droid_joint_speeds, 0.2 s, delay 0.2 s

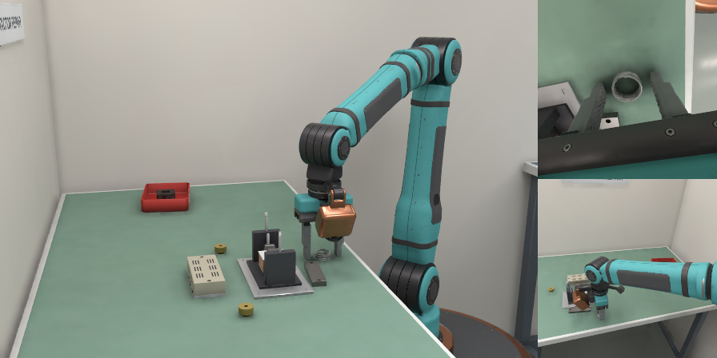R joints -46 -13 121 0 71 -49, 372 320 875, 0 0 -100, -100 -8 0, 55. Camera 649 1530 1359, -13 -96 -26, -99 14 0

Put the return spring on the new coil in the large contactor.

[0.00, 0.00, -0.01, 0.00, 0.01, 0.00, 0.74]
